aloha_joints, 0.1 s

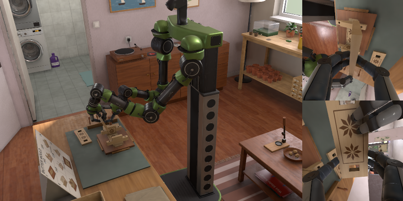R joints -18 -4 123 -1 -87 14, 582 -88 1034, 94 12 -32, 33 -8 94, 63, tips 0 -39 145, 12 41 147, -12 41 147. L joints -19 33 92 2 -101 -146, 593 -13 1063, -30 -29 -91, 93 11 -34, 8, tips 0 13 145, 12 -12 146, -12 -12 146. Torso joints 679. Base. Camera 746 1570 1996, -26 -84 -47, -94 32 -5
[-0.330, 0.578, 1.598, 0.028, -1.759, -2.554, 0.07, 0.000, 0.013, 0.145, 0.012, -0.012, 0.146, -0.012, -0.012, 0.146, -0.307, -0.076, 2.141, -0.012, -1.511, 0.248, 0.50, 0.000, -0.039, 0.145, 0.012, 0.041, 0.147, -0.012, 0.041, 0.147, 0.679, 0.000, 0.000, 0.000]

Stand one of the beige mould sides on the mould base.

[-0.330, 0.578, 1.599, 0.028, -1.759, -2.554, 0.00, 0.000, -0.014, 0.130, 0.012, 0.009, 0.136, -0.012, 0.009, 0.136, -0.306, -0.077, 2.142, -0.009, -1.509, 0.248, 0.39, 0.000, -0.023, 0.142, 0.012, 0.027, 0.145, -0.012, 0.027, 0.145, 0.679, 0.000, 0.000, 0.000]
